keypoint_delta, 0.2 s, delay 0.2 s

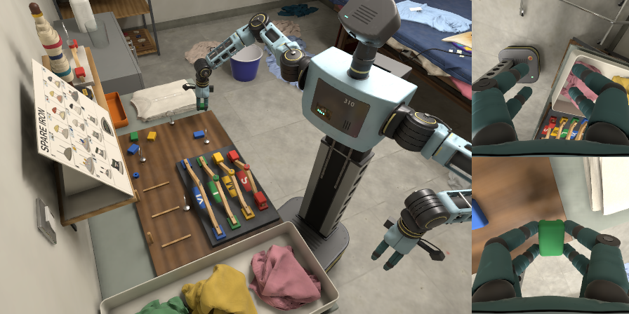R -152 996 1225, -9 99 5, -10 -6 99, 27, tips 18 -20 130, 19 23 131, -19 23 131, -19 -21 130. L 426 798 369, 0 100 0, -74 0 -67, 54, tips 18 35 131, 19 -35 131, -19 -34 131, -19 35 131. Base. Camera 1091, 1 75 66, 100 -2 0

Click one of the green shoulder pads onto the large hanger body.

R504453387493499522522501490t500526488i500461478m500461478r500536480 L501500500496500497503500503i500499500m500500500r500500499 B500500500
